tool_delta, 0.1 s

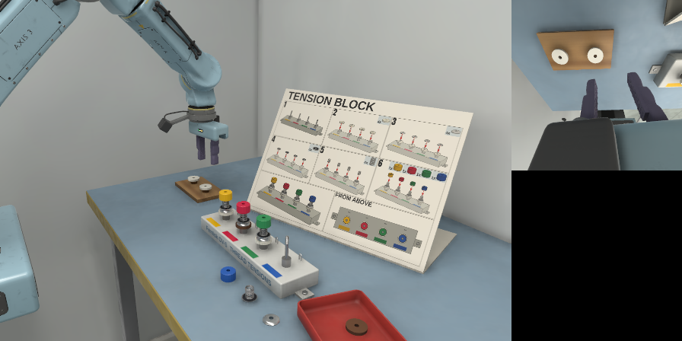R -128 318 994, -1 100 -1, 68 0 -73, 41. Camera 427, 0 34 94, 100 0 0

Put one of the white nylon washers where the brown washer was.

R505481533500500500500
